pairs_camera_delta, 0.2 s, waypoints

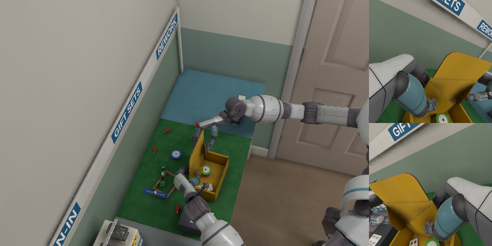R 89 116 1829, -20 98 -4, -97 -19 18, 19, tips 21 37 152, 30 77 154, 6 76 153. L 36 230 1739, 38 -27 89, 90 34 -28, 22, tips 22 -38 152, 30 -80 154, 6 -80 153. Camera 1686, -5 -61 -79

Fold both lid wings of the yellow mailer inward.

R: position x=+5 y=-11 z=+9 rotation rx=+0.0 ry=+0.0 rz=-0.1 grip=+19 thumb thumb_x=+0 thumb_y=-9 thumb_z=+0 index index_x=+0 index_y=+10 index_z=+0 middle middle_x=+0 middle_y=+7 middle_z=+2 | L: position x=-4 y=+12 z=-8 rotation rx=-0.1 ry=+0.1 rz=+0.0 grip=+17 thumb thumb_x=-1 thumb_y=+9 thumb_z=+0 index index_x=+0 index_y=-8 index_z=+1 middle middle_x=+0 middle_y=-5 middle_z=+1
